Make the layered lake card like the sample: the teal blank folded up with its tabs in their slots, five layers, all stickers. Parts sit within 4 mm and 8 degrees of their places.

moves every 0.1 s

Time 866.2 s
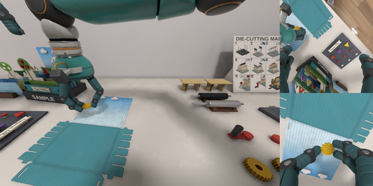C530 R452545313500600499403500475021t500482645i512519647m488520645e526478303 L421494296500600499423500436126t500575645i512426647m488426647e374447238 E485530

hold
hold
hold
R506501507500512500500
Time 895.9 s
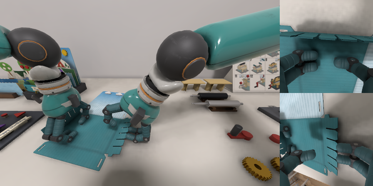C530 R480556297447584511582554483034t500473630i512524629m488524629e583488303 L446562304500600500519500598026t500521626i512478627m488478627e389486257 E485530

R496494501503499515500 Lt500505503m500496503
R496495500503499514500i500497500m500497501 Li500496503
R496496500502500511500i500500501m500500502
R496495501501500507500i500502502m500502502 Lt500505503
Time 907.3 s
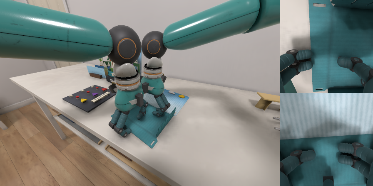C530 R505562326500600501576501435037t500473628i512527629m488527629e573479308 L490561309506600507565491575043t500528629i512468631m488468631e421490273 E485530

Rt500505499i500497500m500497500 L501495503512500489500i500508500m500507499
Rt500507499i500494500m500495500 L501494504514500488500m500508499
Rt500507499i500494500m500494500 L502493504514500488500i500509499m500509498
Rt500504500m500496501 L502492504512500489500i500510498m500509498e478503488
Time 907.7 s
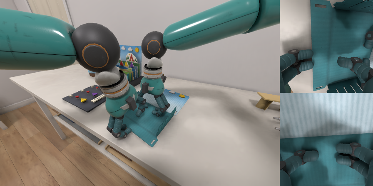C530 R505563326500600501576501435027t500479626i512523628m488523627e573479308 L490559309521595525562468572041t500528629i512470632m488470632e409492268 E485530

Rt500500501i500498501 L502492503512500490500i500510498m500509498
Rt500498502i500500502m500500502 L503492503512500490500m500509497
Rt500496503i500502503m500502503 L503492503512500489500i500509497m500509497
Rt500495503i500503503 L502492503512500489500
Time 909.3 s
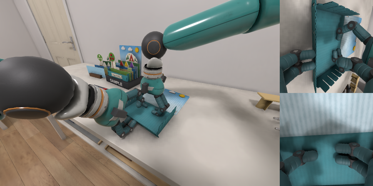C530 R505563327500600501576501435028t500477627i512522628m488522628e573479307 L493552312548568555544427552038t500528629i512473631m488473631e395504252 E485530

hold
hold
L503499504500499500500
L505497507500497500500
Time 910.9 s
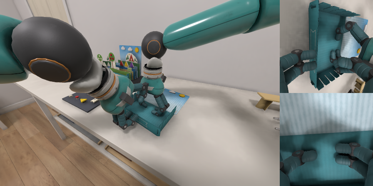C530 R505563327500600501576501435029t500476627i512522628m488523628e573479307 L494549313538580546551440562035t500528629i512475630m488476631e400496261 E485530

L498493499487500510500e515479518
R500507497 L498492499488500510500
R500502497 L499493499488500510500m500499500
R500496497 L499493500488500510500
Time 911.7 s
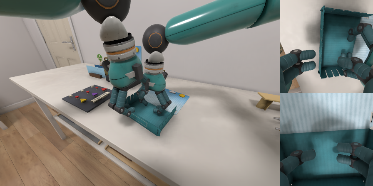C530 R505559326500600500576501434036t500473629i512526631m488526630e574477307 L493543311515597518562477575037t500528629i512474630m488474631e413481272 E485530

hold
hold
R500481500501504499500e501486502 L486494497498495501500t500499500
R502463501501509499500e505476501 L471484494496490501500
R506456503501520499500e509474499 L462476493495488501500
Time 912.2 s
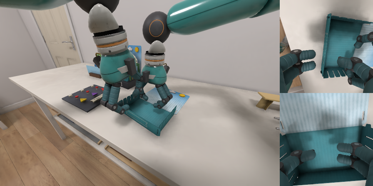C530 R506551326500600501571501430036t500473630i512526631m488526630e575471307 L486539310513598517556479580037t500527629i512474630m488474631e408478271 E485530

R509459504500530500500 L459473492494488501500
R512460506500535500500 L458473492494487501500
R513460507501536500500 L458472493495487501500
R513459507501536500500 L457472492495487501500
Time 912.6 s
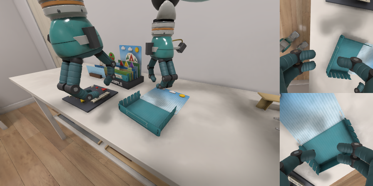C530 R510533329500600502529502404036t500473630i512526631m488526630e581462306 L468526307510599512540485591037t500527629i512474630m488474631e395471264 E485530

R514459507500536500500 L457472491495486502500
R514460508500536500500e509477494 L458472492496486502500
R514460508501535500500 L458472492496487502500
R512463507501533500500 L458472492496487502500
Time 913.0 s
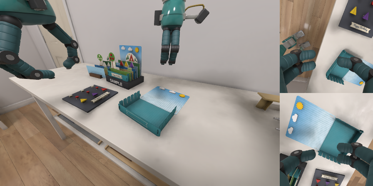C530 R517514332501600503476503403036t500473630i512526631m488526630e586452303 L449514303506600507520492598037t500527629i512474630m488474631e384463255 E485530

R510469505500529500500 L458472492496487502500
R506481504500517500500 L458471493496487503500
L459472493496487503500
L462474493496487502500e488482480
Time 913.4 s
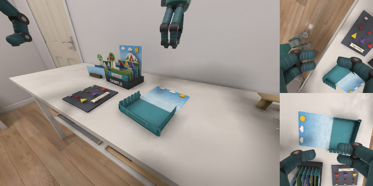C530 R519505334501600503450503413036t500473630i512526631m488526630e588448302 L431501299502600502501498600037t500527629i512474630m488474631e377455245 E485530

L467478494497489502500
L481487496498494502500
L494495499
hold
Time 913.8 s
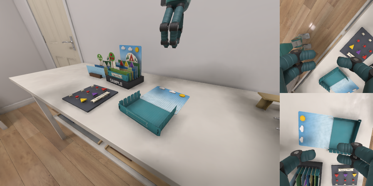C530 R519505334501600503450503413036t500473630i512526631m488526630e587448302 L422494297500600500490500599037t500527629i512474630m488474631e375451240 E485530

hold
L500501500
hold
B501501500
B505504500
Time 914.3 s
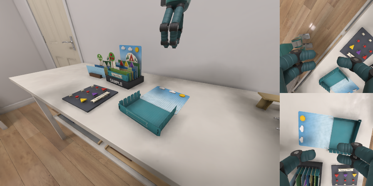C530 R519505334501600503451503413036t500473630i512526631m488526630e587448302 L422494297499600500490500600037t500527629i512474630m488474631e374451240 E485530

R500500500 B511508500
B517512500
B522515501
B527519501
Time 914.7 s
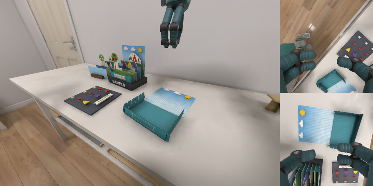C530 R519505334501600503451503413036t500473630i512526631m488526630e587448302 L422494297499600500490500600037t500527629i512474630m488474631e375451240 E485530

B532523501
B537526500
B541528501
B544531501
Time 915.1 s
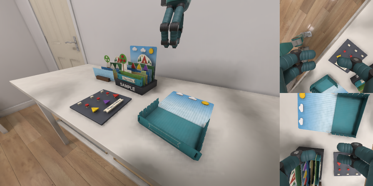C530 R519505334501600503451503413036t500473630i512526631m488526630e588448302 L422494297499600500490500600037t500527629i512474630m488474631e375451240 E485530

B547533501
B550535501
B552536501
B553537501
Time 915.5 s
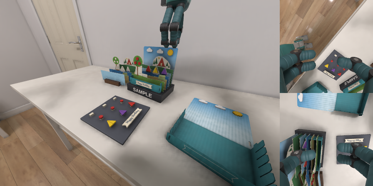C530 R519505334501600503451503413036t500473630i512526631m488526630e588448302 L422494297499600500490500600037t500527629i512474630m488474631e375451240 E485530

B553538501
B553538501
B553538501
B553537501
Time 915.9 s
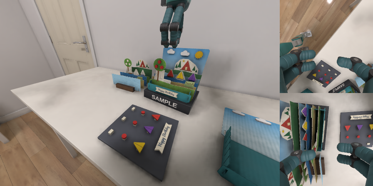C530 R519505334501600503451503413036t500473630i512526631m488526630e588448302 L422494297499600500490500600037t500527629i512474630m488474631e375451240 E485530

B551536501
B548534501
B545532501
B542530501
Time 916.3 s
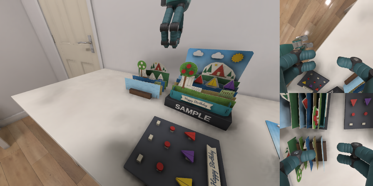C530 R519505334501600503451503413036t500473630i512526631m488526630e588448302 L422494297500600499490501600037t500527629i512474630m488474631e375451240 E485530

B539527501
B535524501
B530521501
B524518501
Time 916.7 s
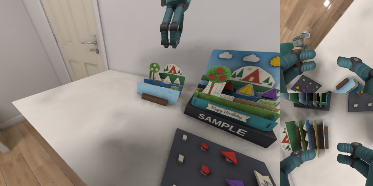C530 R519505334501600503451503413036t500473630i512526631m488526630e588448302 L422495297500600499490501600037t500527629i512474630m488474631e375451240 E485530

B519514500
B514510500
B509505500
hold
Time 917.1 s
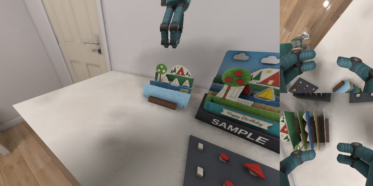C530 R519505334501600503451503413036t500473630i512526631m488526630e588448302 L422495297500600499490501600037t500527629i512474630m488474631e375451240 E485530

hold
hold
hold
hold
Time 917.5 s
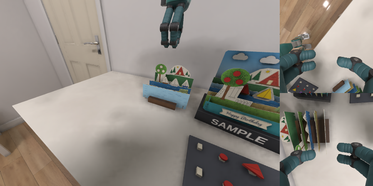C530 R519505334501600503451503413036t500473630i512526631m488526630e587448302 L422494297499600500490500600037t500527629i512474630m488474631e375451241 E485530

hold
hold
hold
hold
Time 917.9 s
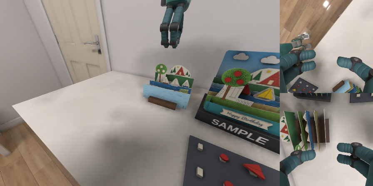C530 R519505334501600503451503413036t500473630i512526631m488526630e588448302 L422494297499600499490500600037t500527629i512474630m488474631e375451240 E485530

hold
Rt500498503i500503503m500503503
Rt500489510i500514511m500514511
Rt500473516i500531516m500531516
Rt500461513i500538513m500538513
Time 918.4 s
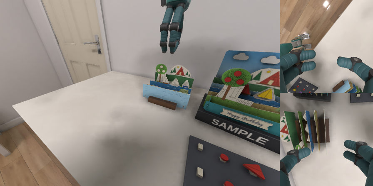C530 R519505334501600503451503413077t500454644i512548645m488548645e588448302 L422494297499600499490500600037t500527629i512474630m488474631e375451240 E485530

Rt500464505i500532505m500532505
hold
Ri500507499m500508499
hold
Rt500501500m500499500
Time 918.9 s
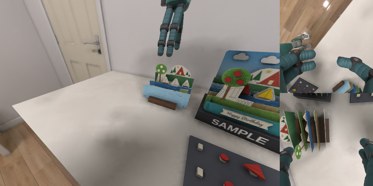C530 R519505334501600503451503413126t500425645i512573647m488574646e588448302 L422494297499600499490500600037t500527629i512474630m488474631e375451240 E485530

R500510501t500512500i500491500m500490500
R500525503t500513500i500488500m500488500
R500538505t500511500i500489500m500489500
R500544507t500507500i500490500m500489500
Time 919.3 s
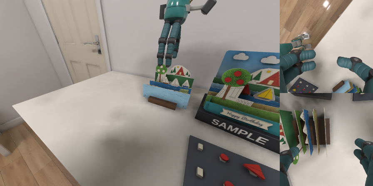C530 R519515335501600503451503413107t500438646i512562647m488562647e587453303 L422494297499600499490500600037t500527629i512474630m488474631e375451240 E485530

R500542506t500506500i500490500m500489500
R500535505500500500500t500505500i500490500m500489500
R500522503t500505500i500490500m500489500
R500509501t500507500i500490500m500489500e498501501
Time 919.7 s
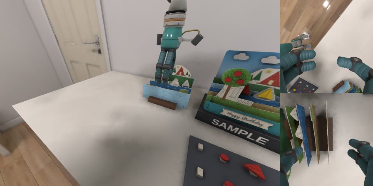C530 R519530337501600502451503413088t500444646i512550647m488549647e586461304 L422494297499600499490500600037t500527629i512474630m488474631e375451240 E485530

Rt500508500i500489500m500488500
Rt500508500i500489500m500488500
Rt500508500i500489500m500488500
Rt500508500i500488500m500488500
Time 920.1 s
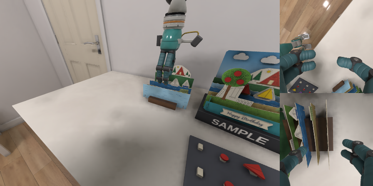C530 R519530337501600502451503413066t500454646i512538647m488535647e586460304 L422494297499600500490500600037t500527629i512474630m488474631e375451240 E485530

Rt500508500i500488500m500488500
Rt500510500i500487500m500487500
Rt500512500i500487500m500488500
Rt500512500i500493500m500494500
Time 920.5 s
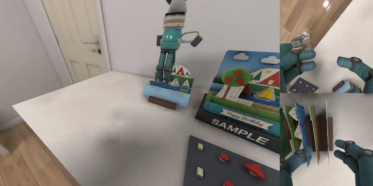C530 R519530337501600502451503413040t500465646i512523647m488521647e586460304 L422494297499600499490500600037t500527629i512474630m488474631e375451240 E485530

Rt500513499i500493499m500496499
Rt500513499i500496499
Rt500504499i500494499m500495499
Rt500513495i500487496m500488496
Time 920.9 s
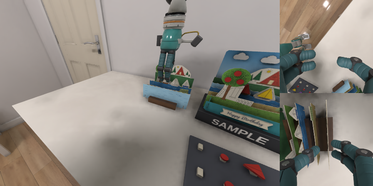C530 R519530337501600502451503413020t500479645i512516646m488516646e586460304 L422494297499600499490500600037t500527629i512474630m488474631e375451240 E485530

R500501500t500502500i500499500m500499500
R499508500t500510497i500494498m500495498
R498517499t500498503i500506502m500506502
R498523499t500498502
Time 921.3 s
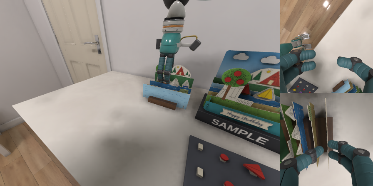C530 R519534337501600502451503413007t500486643i512511645m488511645e585462305 L422494297499600499490500600037t500527629i512474630m488474631e375451240 E485530

R499523500
R500520501
R500515501
R500509500i500501500
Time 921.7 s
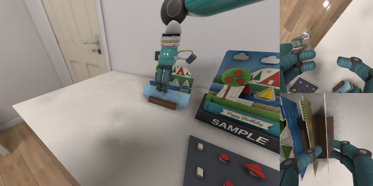C530 R519542337501600502451503413016t500483645i512516647m488516646e584466305 L422494297499600499490500600037t500527629i512474630m488474631e375451240 E485530

hold
hold
Rt500505500i500495500m500496500
hold
Rt500505500i500495500m500496500
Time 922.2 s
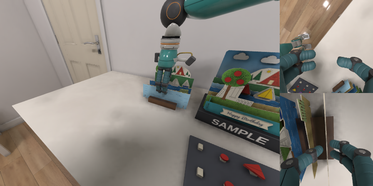C530 R519543337501600502451503413010t500486645i512513647m488514646e584467305 L422494297499600499490500600037t500527629i512474630m488474631e375451240 E485530

Rt500505500i500495500m500496500
Rt500505500i500495500m500496500
Rt500505500i500495500m500496500
Rt500505500i500495500m500495500
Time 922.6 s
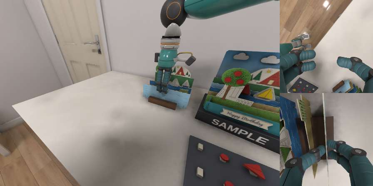C530 R519543337501600502451503413000t500491646i512508647m488509646e584467305 L422494297499600499490500600037t500527629i512474630m488474631e375451240 E485530

Rt500500499i500499500m500495500
Rt500502499i500497499m500499500
Rt500508496i500493497m500496498
Rt500514493i500490495m500493496
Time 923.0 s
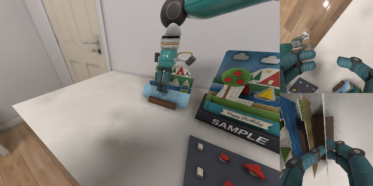C530 R519543337501600502451503413000t500492646i512507647m488507647e584467305 L422494297499600499490500600037t500527629i512474630m488474631e375451240 E485530

Rt500516492i500488494m500490495
hold
R500497500
R500493500t500514493
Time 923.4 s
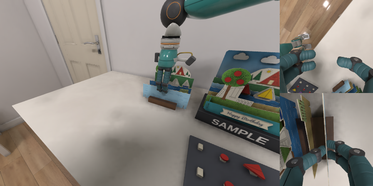C530 R519543337501600502451503413000t500493645i512506647m488507646e584467305 L422494297499600499490500600037t500527629i512474630m488474631e375451240 E485530

R500488500
R500483500
R500477500
R500477500
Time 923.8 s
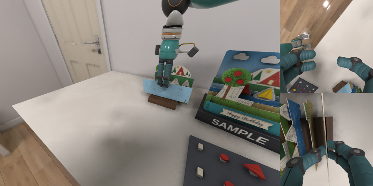C530 R519535337501600503451503413000t500493645i512506647m488507646e585463305 L422494297499600499490500600037t500527629i512474630m488474631e375451240 E485530

R500486500
hold
hold
hold
